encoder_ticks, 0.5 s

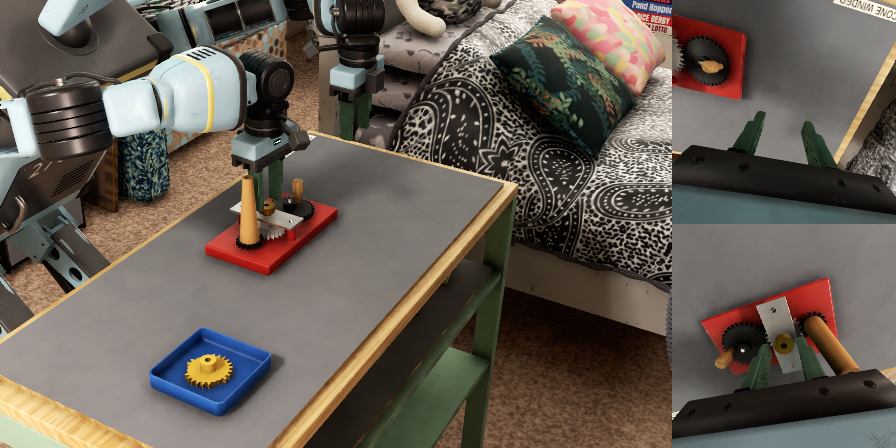R joints 145 7 -99 82 -70 87 79, 519 24 892, 0 0 -100, -9 -100 0, 36. L joints 147 42 -97 89 -74 99 -133, 561 248 942, -1 0 -100, 1 100 0, 51. Torso joints 267. Base. Camera 1229 -1043 1592, -41 76 -50, 87 49 2
3695,2127,925,2985,1249,3033,2942,36,3723,2523,949,3063,1209,3169,535,51,267,0,0,2048

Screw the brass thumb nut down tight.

3782,2138,992,2913,1317,3154,2894,36,3723,2523,949,3063,1209,3169,536,51,267,0,0,2048
